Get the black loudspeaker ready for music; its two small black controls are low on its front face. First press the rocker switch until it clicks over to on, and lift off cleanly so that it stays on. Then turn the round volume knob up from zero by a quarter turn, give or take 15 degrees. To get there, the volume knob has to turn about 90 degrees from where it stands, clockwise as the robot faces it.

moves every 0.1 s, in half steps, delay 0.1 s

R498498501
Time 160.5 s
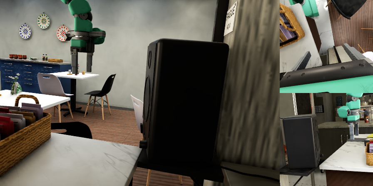C510 R440519464500600501520499598110e387430446

R510504489499498496500
R526512474499496488500
R543522460499494482500
R556530452498490478500
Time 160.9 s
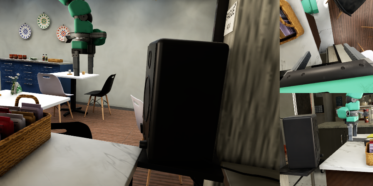C510 R444521460505600500518499598110e388431445

R564540446498490476500
R567548441499490473460
R570552444499490471460
R571554446499490471470
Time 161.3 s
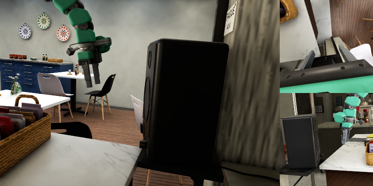C510 R458530449522598500511497599070e392436439

R570558452497490474500
R569560455497490474500
R573560462499490471500
R574560466501490471500
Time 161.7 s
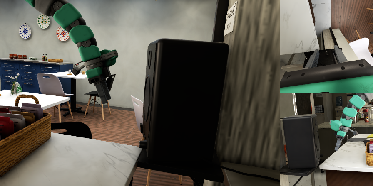C510 R473543439539592501504497600050e399446432

R572560475499490471500
R570554482499490471500
R561546490499490471500
R550538495499492473500
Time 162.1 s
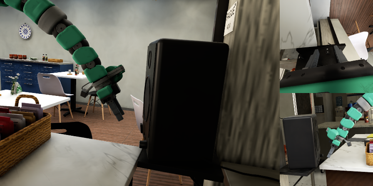C510 R488556434554584504496498600050e407460427

R539524500498494478500
R527514501500494484500
R515508502
hold
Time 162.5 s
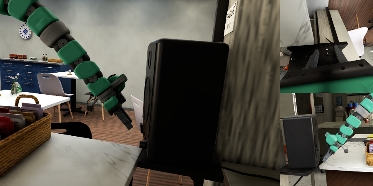C510 R496562433564576506491500600050e411469426

hold
R500496500499500498500
hold
R500498500500500500460
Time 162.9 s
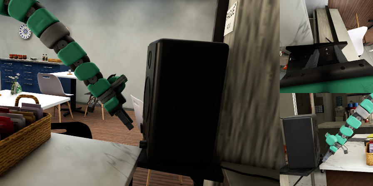C510 R497562434565576506491500600050e412470426

R502498499500500500460
R506498498500500500460
R510498499
R510498499
